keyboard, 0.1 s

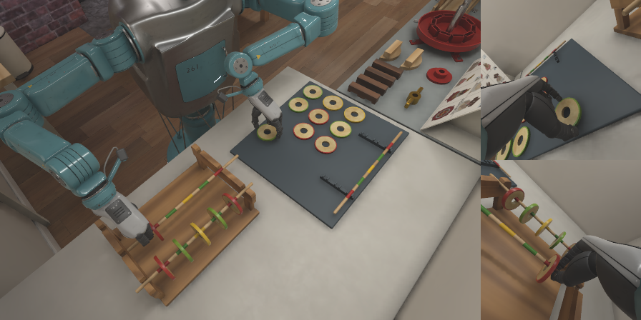R -259 638 235, 0 100 0, 71 0 -71, 0, tips 15 37 125, 16 54 126, 6 44 67. L 36 711 586, 0 100 -1, -83 0 55, 41, tips 15 -8 125, 15 -84 126, 6 -43 71. Base. Camera 742, -6 83 56, 100 7 0

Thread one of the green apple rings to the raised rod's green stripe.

L> a3 r12 s6 k4 e1 j3 x15 middle 0 0 -1
